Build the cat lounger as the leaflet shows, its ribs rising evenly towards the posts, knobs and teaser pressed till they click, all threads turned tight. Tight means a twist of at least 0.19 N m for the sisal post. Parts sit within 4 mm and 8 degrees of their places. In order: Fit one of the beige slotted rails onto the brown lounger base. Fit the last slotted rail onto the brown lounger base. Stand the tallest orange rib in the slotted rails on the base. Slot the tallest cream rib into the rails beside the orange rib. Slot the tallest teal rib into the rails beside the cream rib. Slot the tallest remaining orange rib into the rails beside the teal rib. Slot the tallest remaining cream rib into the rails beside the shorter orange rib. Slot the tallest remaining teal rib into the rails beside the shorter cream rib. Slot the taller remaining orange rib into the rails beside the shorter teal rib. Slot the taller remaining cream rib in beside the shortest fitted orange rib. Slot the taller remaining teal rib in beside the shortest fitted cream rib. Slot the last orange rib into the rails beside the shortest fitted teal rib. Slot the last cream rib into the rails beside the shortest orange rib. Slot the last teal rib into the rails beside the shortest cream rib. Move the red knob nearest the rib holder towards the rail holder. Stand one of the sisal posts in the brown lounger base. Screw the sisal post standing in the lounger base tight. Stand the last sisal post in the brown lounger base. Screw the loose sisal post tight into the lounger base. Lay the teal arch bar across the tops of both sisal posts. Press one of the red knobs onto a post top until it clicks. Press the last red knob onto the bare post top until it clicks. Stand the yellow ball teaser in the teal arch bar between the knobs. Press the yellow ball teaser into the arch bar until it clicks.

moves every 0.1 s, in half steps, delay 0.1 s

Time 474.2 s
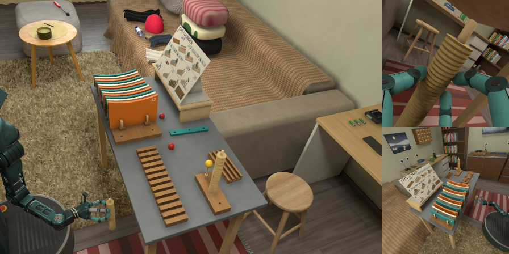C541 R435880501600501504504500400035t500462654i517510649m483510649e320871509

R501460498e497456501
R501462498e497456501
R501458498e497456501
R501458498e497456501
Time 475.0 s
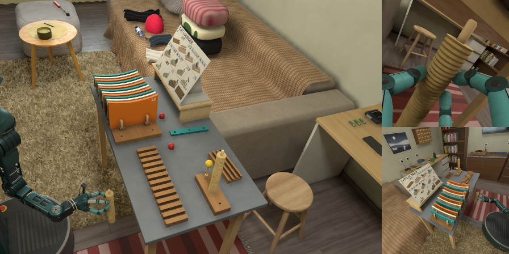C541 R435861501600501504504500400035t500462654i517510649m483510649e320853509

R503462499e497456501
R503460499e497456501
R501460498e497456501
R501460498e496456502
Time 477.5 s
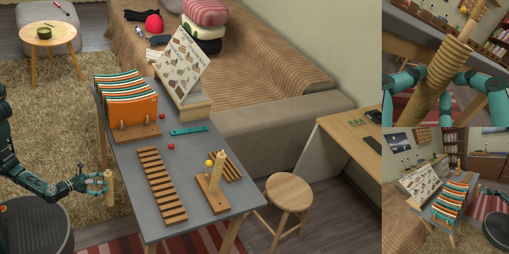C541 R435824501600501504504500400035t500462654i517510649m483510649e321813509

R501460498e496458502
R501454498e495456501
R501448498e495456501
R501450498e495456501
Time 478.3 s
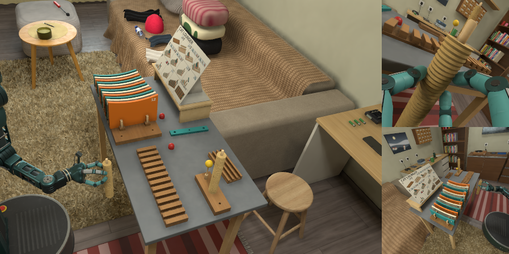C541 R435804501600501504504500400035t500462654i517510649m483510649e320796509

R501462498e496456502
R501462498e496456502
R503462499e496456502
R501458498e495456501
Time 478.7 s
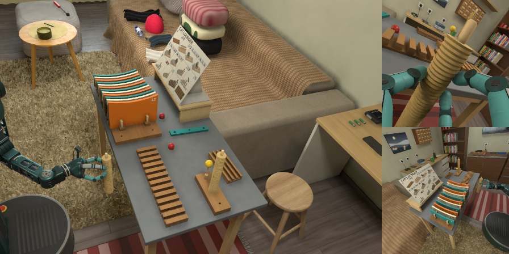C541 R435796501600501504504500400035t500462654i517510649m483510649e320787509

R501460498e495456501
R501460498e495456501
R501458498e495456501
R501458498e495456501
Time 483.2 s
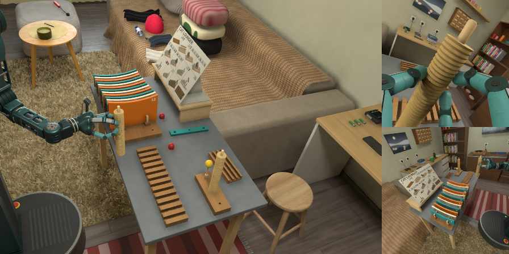C541 R451732505600501503503500400035t500462654i517510649m483510649e336721515

hold
hold
R503502499
R516510505500502500500
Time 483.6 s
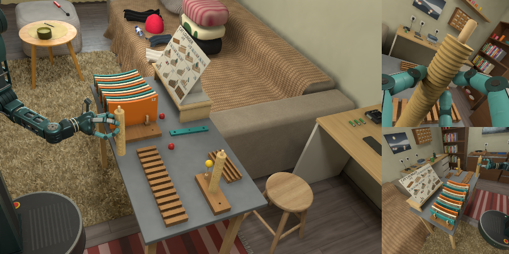C541 R450732505600501503503500400035t500462654i517510649m483510649e337721516

R528514512500504500500
R543522521500506500500
R559528530500508500500
R571536537500510500500
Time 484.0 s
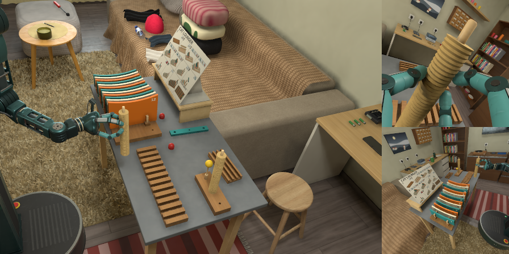C541 R456735508600501500500500400035t500462654i517510649m483510649e338721514

R578544541502510501500
R580552542501510503500
R577558538499508502500
R569560533499506502500
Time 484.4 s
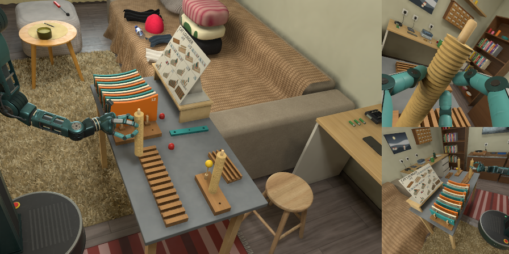C541 R471743516600501493493500400035t500462654i517510649m483510649e350722510

R558556527500506500500
R542546520
R525536512
R513522505
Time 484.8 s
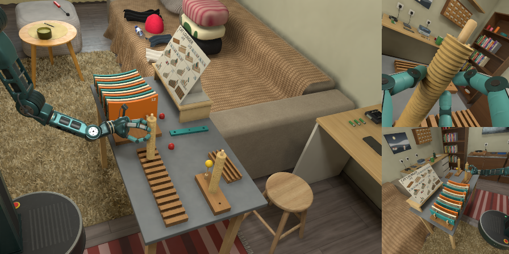C541 R482753522599501488488499401035t500462654i517510649m483510649e367719510

hold
hold
hold
hold
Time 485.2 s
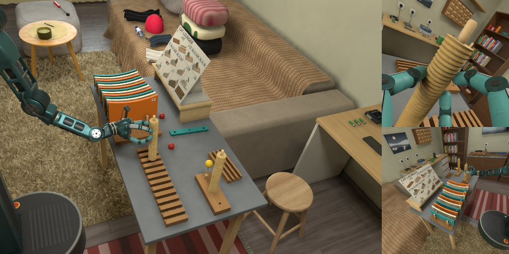C541 R484755523599501488488499401035t500462654i517510649m483510649e371718511

hold
hold
R504506498
hold
hold
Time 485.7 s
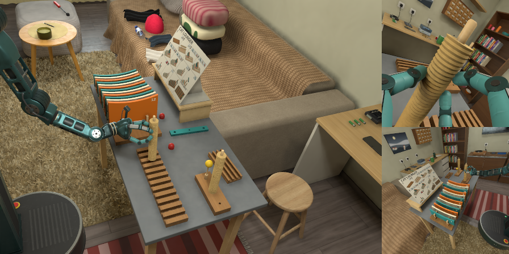C541 R484756523599501489489499401035t500462654i517510649m483510649e371718511

R501504498
hold
R501508498
R504514498
R504518498
R504518498500502500500
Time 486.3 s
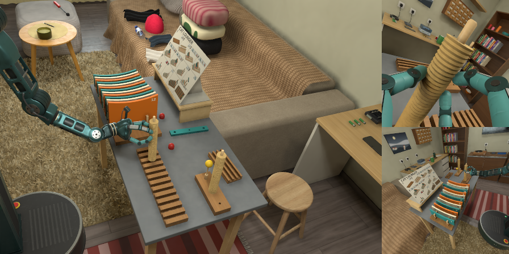C541 R484757523599501489489499401035t500462654i517510649m483510649e372718511

R501518498
R501518498
R503516499
R504514498
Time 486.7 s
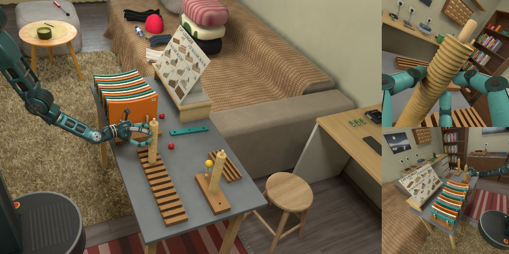C541 R484759523599502488488499401035t500462654i517510649m483510649e375717511

R504514498
hold
R503506499
hold
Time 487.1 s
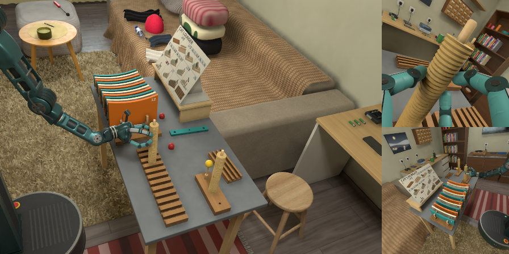C541 R484761523599501488488499401035t500462654i517510649m483510649e378716511

hold
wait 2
R503508499
hold
hold
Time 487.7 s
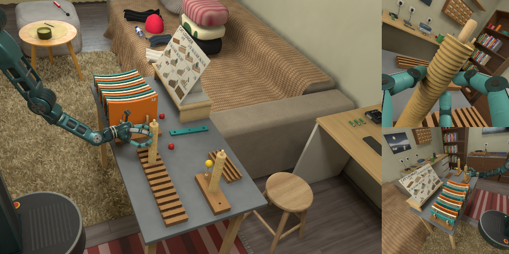C541 R484761523599501488488499401035t500462654i517510649m483510649e378716511

Rt500533487i479488487m521488487
Rt500525491i488493493m512493493
Rt500507497i507504501m493504501
R503508499t500494499i521512503m479512503
Rt500492499i524514503m475514503
Rt500490500i522513502m479512502
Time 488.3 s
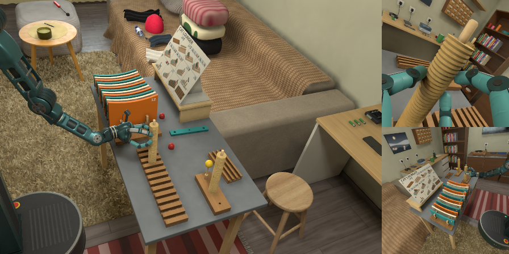C541 R484761523599502488488499401045t500461652i524514650m477514650e378716511

Rt500496500i509505501m492505501
Ri501501500m499501500
R501506498
R488502500i498499500
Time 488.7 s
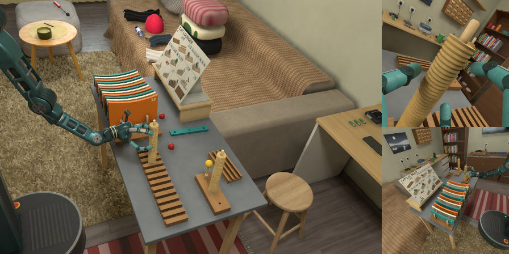C541 R484761523599502488488499401079t500453652i542524653m458524653e378716511

R471496502
R454490503
R444484504502498501500t500503500i498499500m502499500
R443474502504496505500t500508500i493496500m507496500
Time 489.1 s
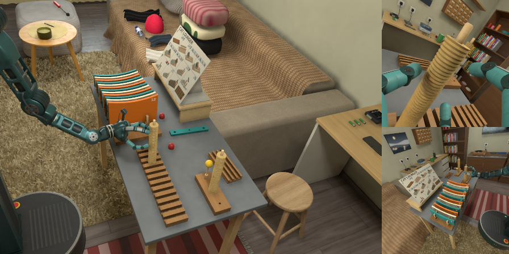C541 R479760524599502488488499401077t500453652i541523652m459524652e368719511

R453464493507494511500t500502500i497498500m503498500
R470458476512496519500t500511498i486492497m514492497
R488458461515500525500t500504500i497498500m503498500
R505466452518504529500t500504501i497498501m503498501
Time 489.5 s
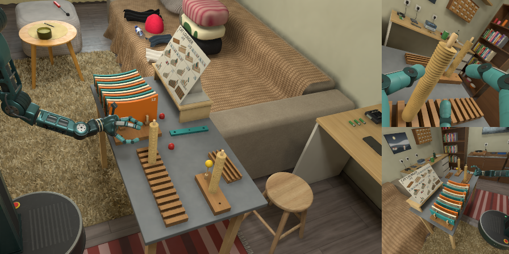C541 R469753523599510491491503400063t500460652i534520652m466520652e350722510

R513476450517508531500t500507499i492495498m508495498
R519484451517508533500t500501500i500500501m500500501
R520490454517508533500i502501500
R521492461519508534500
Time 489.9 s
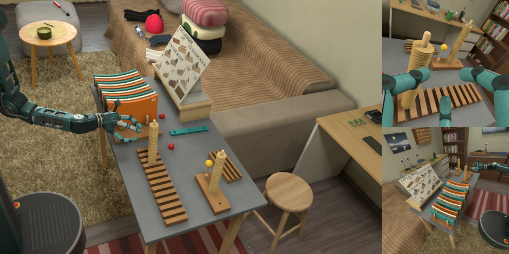C541 R470747513594532490485512402047t500467652i527516651m473516651e349722510

R520492470519506534500i502501500m498501500
R520490477517504533500t500499500
R519488483515504534500
R520478489514504536500
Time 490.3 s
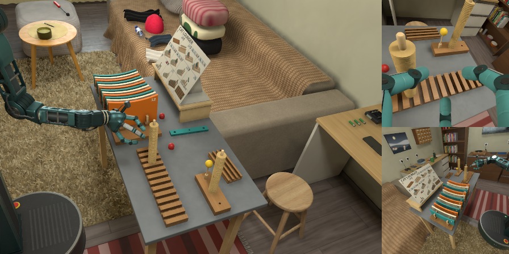C541 R474745507583555492478520405055t500464652i531518652m469518653e358721508

R522468494511504537500
R526456499508506537500
R529450506506508538500
R534446513506510538500
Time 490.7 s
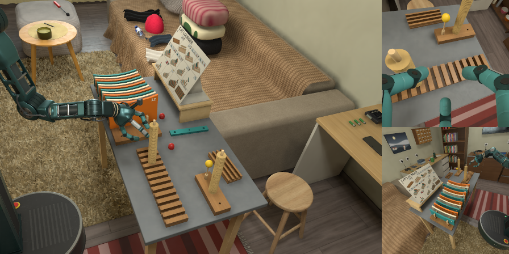C541 R478739506567574494469520407056t500464652i531518652m468518652e372717505

R537448524507512536500
R535456532508514535500
R531468539509514536500
R524478542509512536500
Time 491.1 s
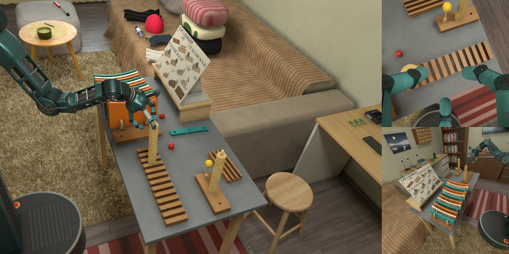C541 R484728510545589493457515411056t500464652i531518652m468518652e392708505

R521486543510512534500
R515498541510512534500
R511510541509512533500
R506528538507510532500
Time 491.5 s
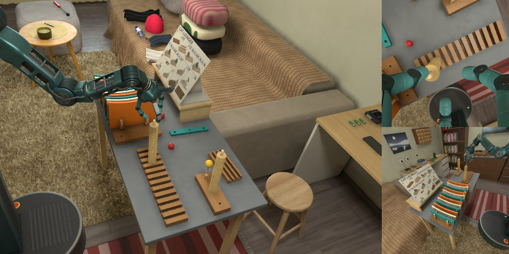C541 R487725519520598496446508416056t500464652i531518652m468518652e406697508

R501542531507510527500
R499546518503506518500
R499540506502502508500
R500524500
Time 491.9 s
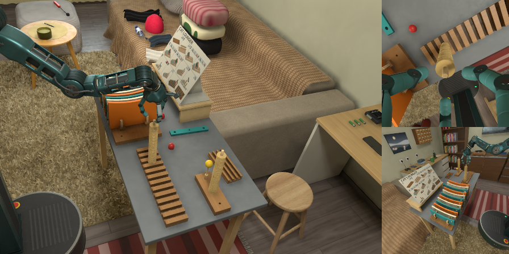C541 R487732526501600499440500420056t500464652i531518652m468518652e412691511

hold
hold
hold
hold
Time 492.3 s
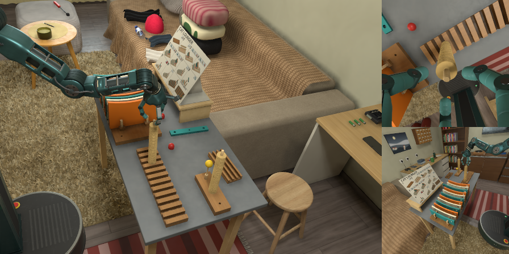C541 R487735526500600500440500420056t500464652i531518652m468518652e412691511

hold
R502500497
R502498497
hold
hold
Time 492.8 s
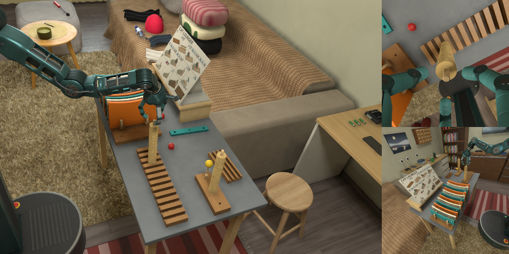C541 R487734526500600500440500420056t500464652i531518652m468518652e412691511

hold
R502518497
R503532495
R503548495
R505552496
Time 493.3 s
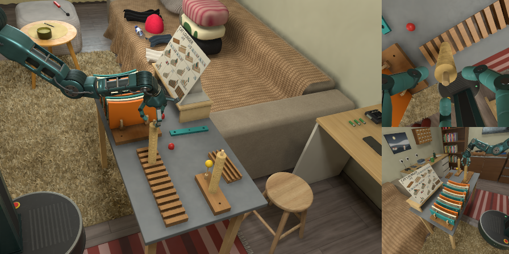C541 R487738526500600500440500420056t500464652i531518652m468518652e412691510

R502556497
R501554498
R501552498
R501548498
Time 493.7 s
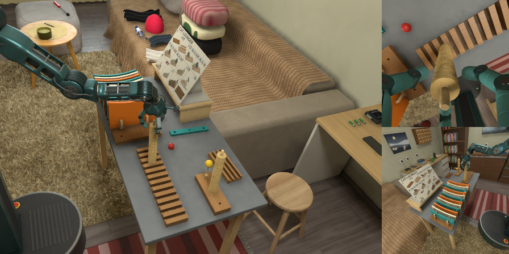C541 R487749526500600500440500420056t500464652i531518652m468518652e411692510

R501540498
R501532498
R504520498
hold
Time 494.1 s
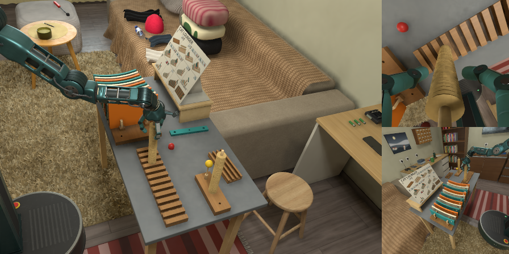C541 R487756526500600500440500420056t500464652i531518652m468518652e411692510

hold
Rt500502500i498499500m502499500
Rt500508500i493496500m507496500
Rt500511500i490494500m510494500
Rt500511500i490494500m511494500
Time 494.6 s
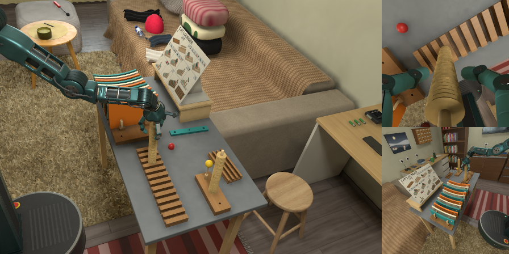C541 R487756526500600500440500420050t500467652i529517652m471517653e411692510

Rt500502499i497498499m504498499
Rt500510496i488493494m513492494
Rt500519491i476486487m524486486
Rt500525488i471483481m530483480
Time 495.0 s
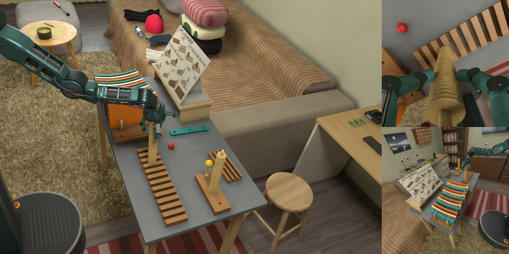C541 R487756526500600500440500420035t500474652i522513652m478513652e411692510

Ri472484482
Rm529483481
Rm529483482
hold
hold
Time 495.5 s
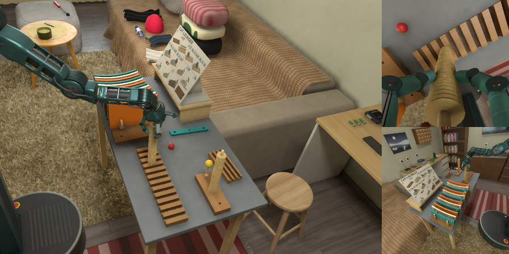C541 R487756526500600500440500420032t500475651i521512651m479512651e411692510

R503488499
R503474499
R500468500500498500500
R495470501499496502500
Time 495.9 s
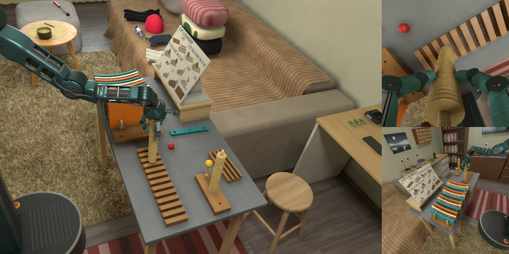C541 R487753526500600500440500420032t500475651i521512651m479512651e411692510

R485464510500488500500
R476454521500480500500
R466448531502470501500
R458446540502466501500
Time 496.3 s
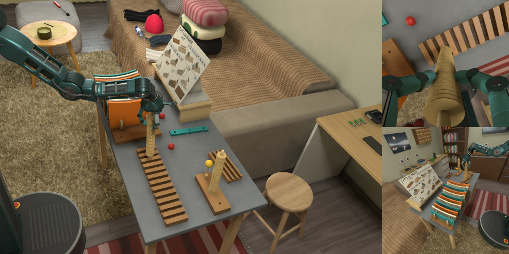C541 R483744529501600500449500414032t500475651i521512651m479512651e409694511

R453452549502462501500
R452462553500462500500
R449476558501462503500
R447488559501462503500
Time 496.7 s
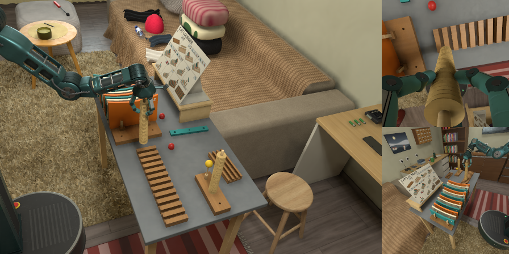C541 R473735539501600500473501404032t500475651i521512651m479512651e406697515

R441500561502462501500
R438508559500462500500
R436518553499462502500
R439528548499464502500
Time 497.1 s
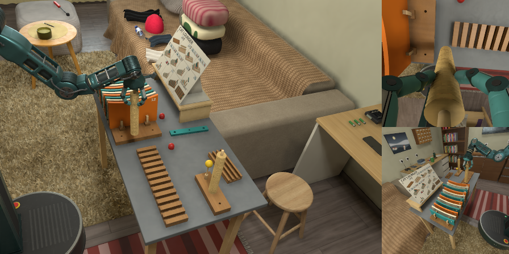C541 R461735552501600500500500400032t500475651i521512651m479512651e401701520

R441542544502464501500
R447550543502464501500
R454556538501466503500
R462556533501470503500
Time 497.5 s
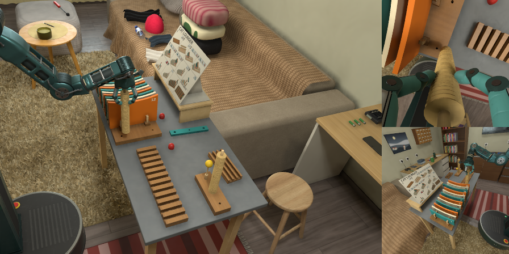C541 R449743561500600500526500403032t500475651i521512651m479512651e394706524

R474546524502478501500m528482482
R485534514502486501500i473483483m528482482
R494518506i473483483m528482482
Ri473483483m528482482
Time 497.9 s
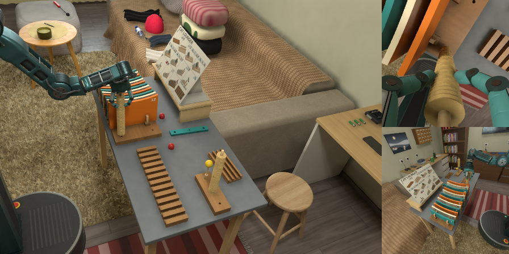C541 R444752566499600501539501408032t500475651i521512651m479512651e391707526

Ri473483483m528482482
Ri473483483m528482482
Ri473483483m528482482
Rt500524488i473483483m528482482
R502504497i473483483m528482482
R501510494i473483483m528482482
R501516494501500498500i473483483m528482482
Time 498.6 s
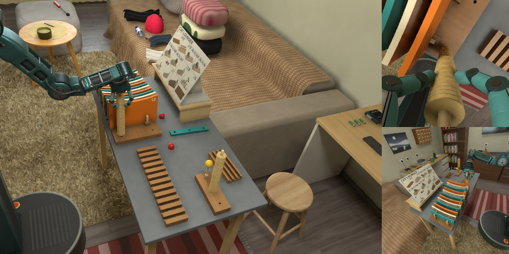C541 R444752566499600501539501408032t500476651i521512651m479512651e391707526

R502516497i473483483m528482482
R501514498i473483483m528482482
R501512498i473483483m528482482
R501510498i473483483m528482482
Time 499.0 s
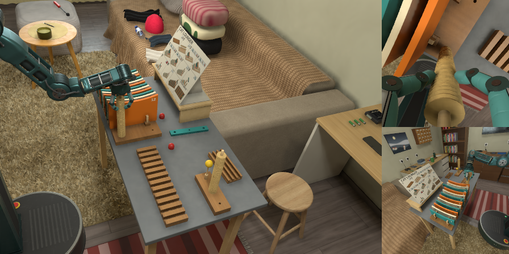C541 R444755566500600501539501408032t500476651i521512651m479512651e390708526

Ri473483483m528482482
R499506497i473483483m528482482
Ri473483483m528482482
Ri473483483m528482482
R499506497499514502500t500523488i475484484m527482483
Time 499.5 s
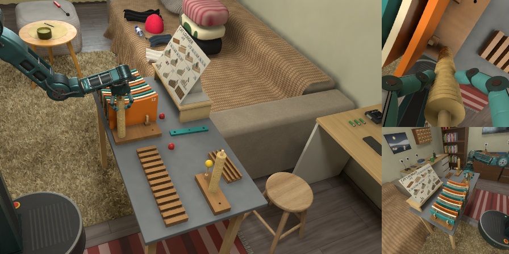C541 R444755566500600501539501408032t500476651i521512651m479512651e390708526

R499506497499542502500t500522489i475484485m526482484
R499506497499572502500i476484485m525483484
R499506497499596502500i476484485m525483484
R499506497500608500500i476484486m525483485
